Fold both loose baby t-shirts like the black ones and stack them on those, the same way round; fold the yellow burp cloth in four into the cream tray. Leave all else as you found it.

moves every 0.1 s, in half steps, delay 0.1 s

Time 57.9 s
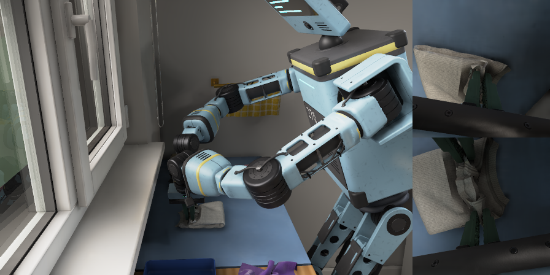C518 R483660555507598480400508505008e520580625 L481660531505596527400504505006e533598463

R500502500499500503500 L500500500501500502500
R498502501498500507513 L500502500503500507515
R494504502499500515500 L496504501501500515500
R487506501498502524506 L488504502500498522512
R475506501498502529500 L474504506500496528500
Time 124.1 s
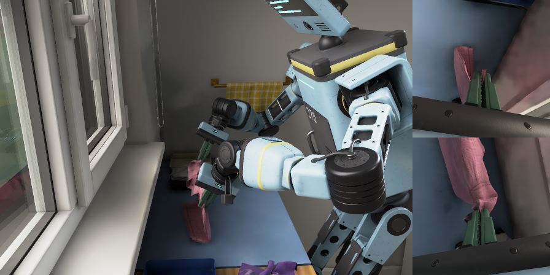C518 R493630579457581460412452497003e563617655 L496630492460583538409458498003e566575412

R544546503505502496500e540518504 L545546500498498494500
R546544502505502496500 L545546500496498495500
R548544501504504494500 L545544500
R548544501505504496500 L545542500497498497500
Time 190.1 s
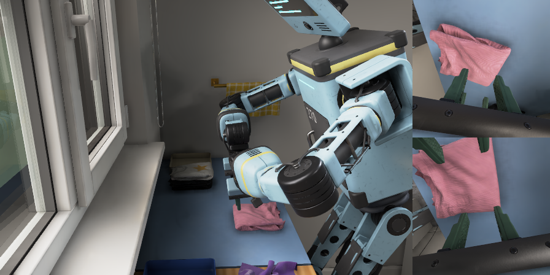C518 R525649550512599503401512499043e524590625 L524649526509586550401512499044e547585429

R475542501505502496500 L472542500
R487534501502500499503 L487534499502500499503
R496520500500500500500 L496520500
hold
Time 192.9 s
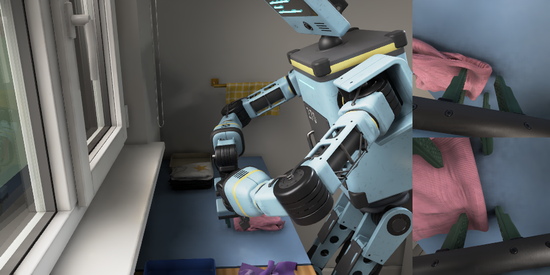C518 R521665550514599506401514500047e526596621 L520664526511585552401513500047e547592433

R501506502 L500506500
R501506502500500500494 L500504500500500500493
R503506501 L502504499
R504506500500500500488 L504504499499500503491
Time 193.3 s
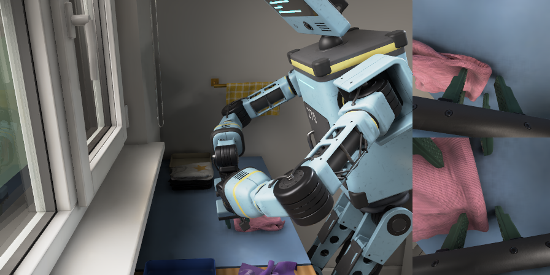C518 R521665550514599505401514500041e526596621 L520664526511584552401513500040e547593433

R504506500 L504504499
R503508503501500502494 L504506500500500500492
R505508502 L506506500
R505508502500502500493 L504508499498500501494
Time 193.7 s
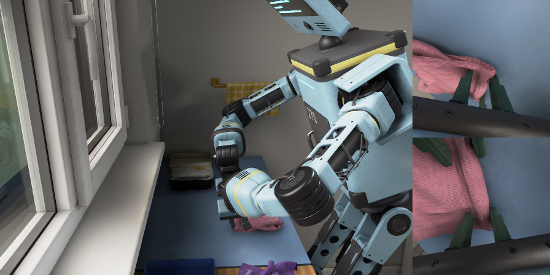C518 R522665550514599505401514500029e526596621 L521664526511584553401512500028e548593433

R505508502 L506508500
R503508503501500502493 L506508498500500500493
R505508502 L506508498
R505508502503500501493 L506508498498500501493
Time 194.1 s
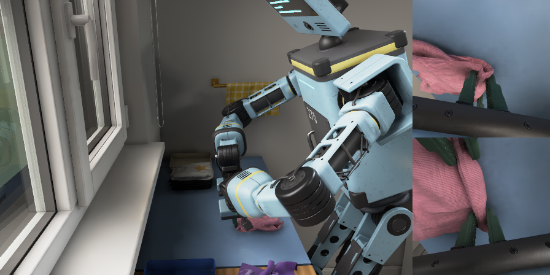C518 R523665550514599505401514500018e527596622 L522664526510584553401512500017e548593432

R505508502502500499500 L508508499
R505508502500500500493 L508508499498500501495
R507508502 L508508499
R509508501502500499495 L507510497
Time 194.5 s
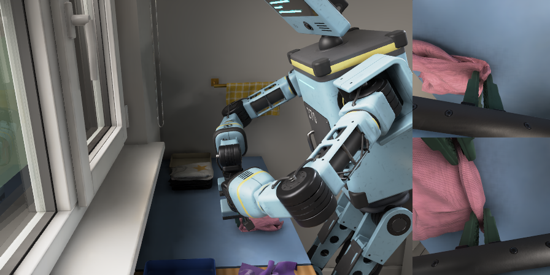C518 R524665550514599505401514500009e527597622 L523664526510584553401512500009e549593432

R510508503502500499495 L507508497
L508508499
R505508502
hold
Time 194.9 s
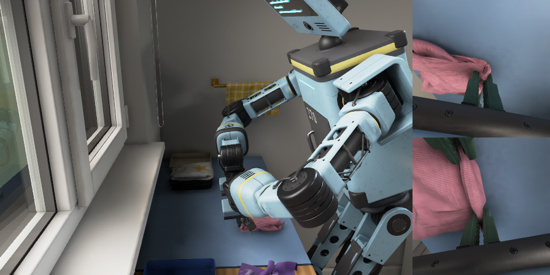C518 R525665550514599505401514501008e527597622 L524664526509585553401511499009e549593432

hold
hold
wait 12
R501502502500500506500 L504504499498500501500
R501496502499500515500 L504498499499500503500
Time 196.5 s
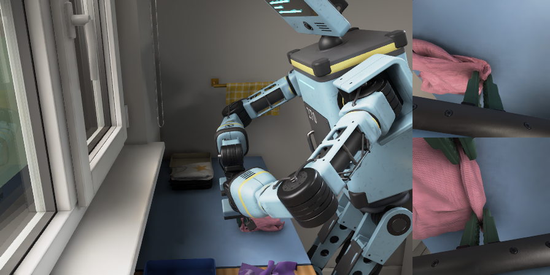C518 R525664550512599505401512501008e527597622 L524664526509585552401511499009e549593431

R498490501500498523500 L502490499498500507500
R494482500501498530500 L497482499498500511500
R492478501499498532500 L496480500498500511500
R492478501499498532500 L496480500498498511500
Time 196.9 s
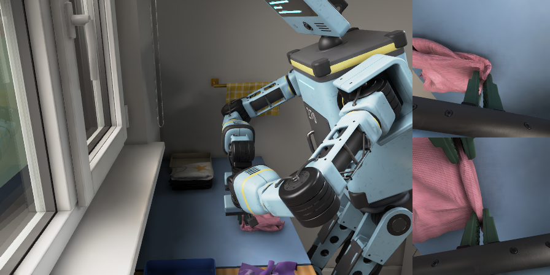C518 R524661550491599505400491499007e526595623 L524660526503586551400504499008e550591430

R492480501499498532500 L496480500501498513500
R491478499499498532500 L493480498501498513500
R491478499499498532500 L493480498499498513500
R489480500499498532500 L493480498499500513500
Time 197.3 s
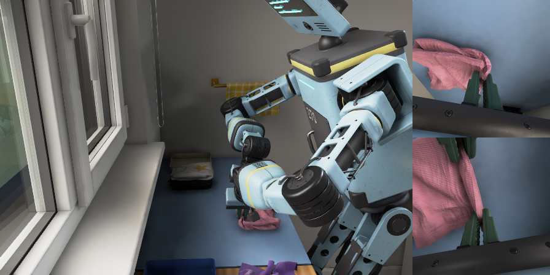C518 R522656550467594504406467498007e525593622 L523656526494586551400494498008e551590428

R489482500499500532500 L494482500501500513500
R489482500501500532500e495492481 L491482499501498513500
R491484499502498527500 L493486498500498511500
R493488498501498519500 L496490500498500507500
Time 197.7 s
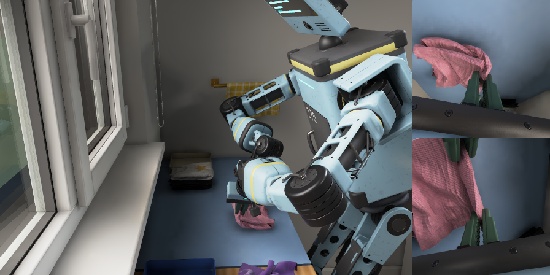C518 R520652550446584504416446497007e524592619 L521652526485585551401485497008e552589427

R498496501499500509500 L497498499499500503500
hold
hold
L500500500
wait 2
R500502500
R500504500
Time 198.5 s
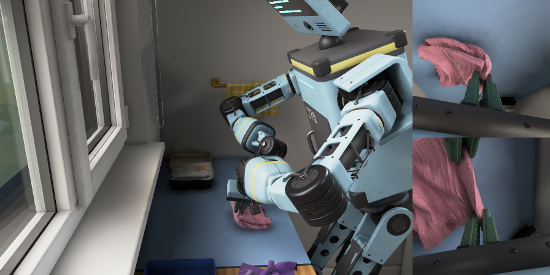C518 R520651550443582503418443498007e524592619 L520651526484585550401484497008e552589427

hold
hold
hold
hold
Re505510502
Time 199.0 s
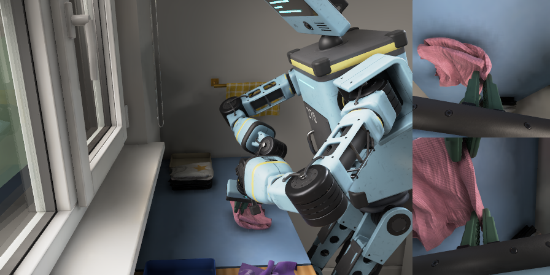C518 R520652550443582503418443498007e524592619 L520651526484585550401484497008e552589427

Re522538513
Re538562520
Re546568519
Re548566514
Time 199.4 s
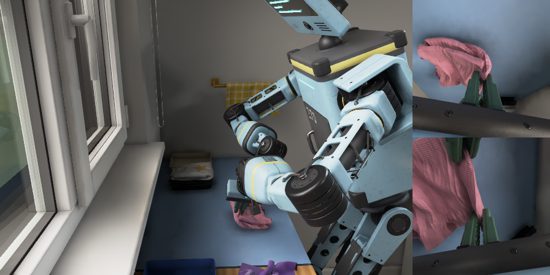C518 R519652550443582503418443498007e531603622 L521651526484585550401484497008e552589427

Re553562510
Re556560507
R501500502e558558501
Re561556496
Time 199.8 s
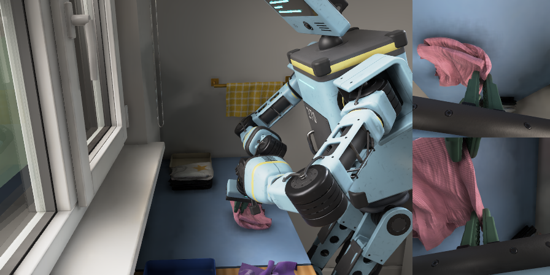C518 R519652550443582503418443498007e543617624 L521651526484585550401484497008e552589427

R500500500501500502500e561550492 L500500500
Re564546488
Re567544485
R502500499e568542481
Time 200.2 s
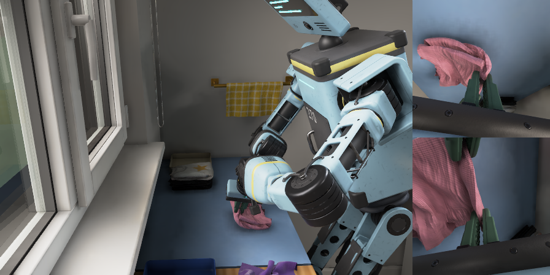C518 R519651550443582503418443498007e557627622 L520651526484585550401484497008e552589427

Re568538476
Re571534473
Re571530469
Re572526464
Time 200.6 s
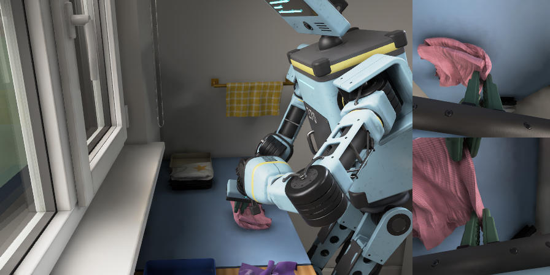C518 R519651550443582503418443498007e573635616 L521651526484585550401484497008e552589427

R502500499500500500500e572520460
Re573514455
Re564510461
R500502500
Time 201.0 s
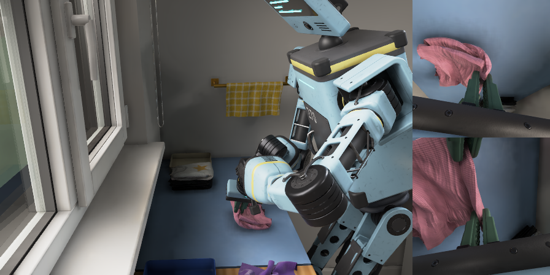C518 R520652550443582503418443498007e588639607 L521651526484585550401484497008e552589427

hold
hold
hold
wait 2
R492486501501500504500 L492488501500500504500
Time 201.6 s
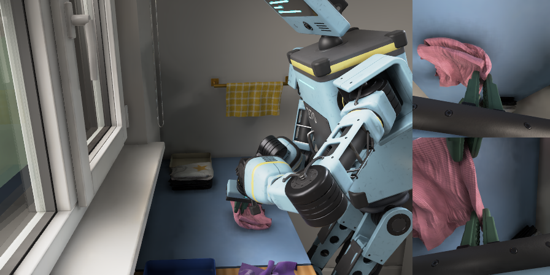C518 R519652550443582504418443498007e589639607 L521651526484585550401484497008e552589427

R482470503500500506500 L482472503501500508500
R472456506500500511500 L471456507501500513500e487480501
R466446511501500513500 L465448509499500515500e482478505
R463442514499500515500 L463444514500500517500e481480507
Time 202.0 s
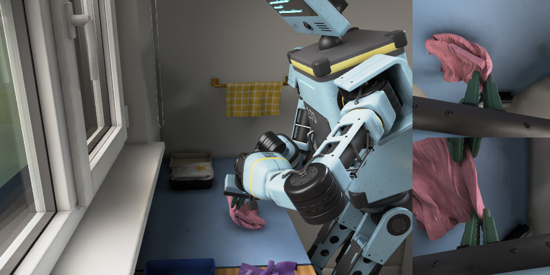C518 R515644551438578504422438497007e584638606 L516644527478583551403476497008e550586427

R463444514499500515500 L461444517500500517500
R462444519499500513500 L461442521501500515500
R462442523501500513500 L462444525501500513500
R462444529501500513500 L461446528499500513500
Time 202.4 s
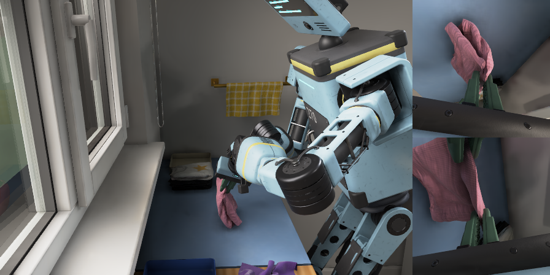C518 R507632555430572503428430498007e577636607 L507631531469580551406465497008e545582430

R463448533499500513500 L463448533499500513500
R465454537499500513500 L465454537501500513500
R466460541501500513500 L467460538501500513500
R468464546501500508500 L470464544501500515500e466488541
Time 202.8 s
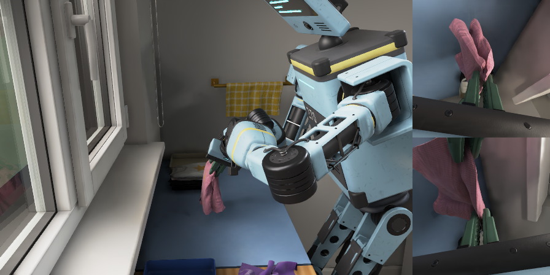C518 R499621562424565503435424498007e571635611 L499621538461577551410457497008e538580437

R470470550500500506500 L470468550499498515500
R470472556500500506500 L472472556499498513500
R472474560500500506500 L472472560501500513500
R472476562500500506500 L472476562501500513500
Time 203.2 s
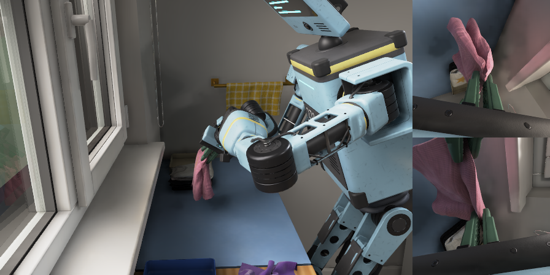C518 R492614574421561503439421498007e568633619 L493614550453573550415447497008e530579449

R472478562500500506500 L472480562499500515500
R472480562500500504500 L472482562499500515500
R472484562500500504500 L474484561501500513500
R472486562 L473486559500500511500
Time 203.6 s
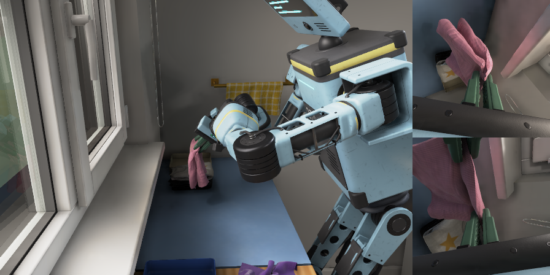C518 R486609587419558503442419498007e566631629 L486609564446568550421439497008e525579462

R472488560 L473486559499500509500e484488560
R472488560 L473486559500500506500e486486559
R472488560 L472486560500500506500e489490560
R472490562e495488527 L472490560501500508500e491494561
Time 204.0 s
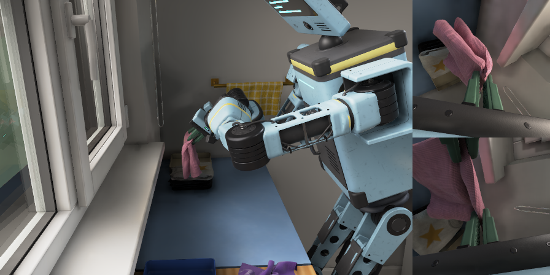C518 R479606601418557503443418498007e566628637 L480607577442565550424435498008e522577476

R472490562499500498500 L472490560501500508500
R472492560 L473492559501500508500
R470492563 L474490561499500509500
R472494562 L472492562498500507500
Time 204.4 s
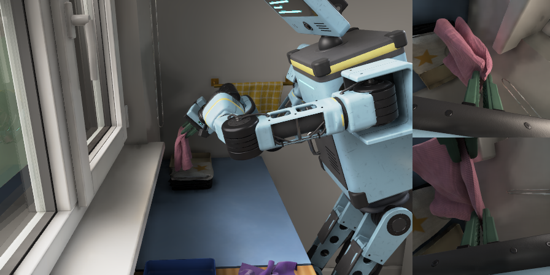C518 R473604614419558503442419498007e565625644 L474605590439561550428430498008e521575490

R474494561 L473494559500500506500
R478496549 L480498548500500506500
R485498534 L485500534
R492500518 L491500516501500502500
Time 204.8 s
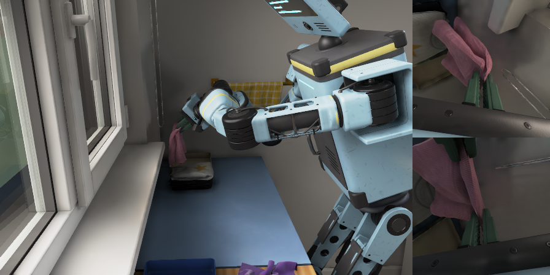C518 R467603626419558503442419498007e565622650 L468604602436559549431427498008e522574502

L498500505501500502500
hold
hold
hold
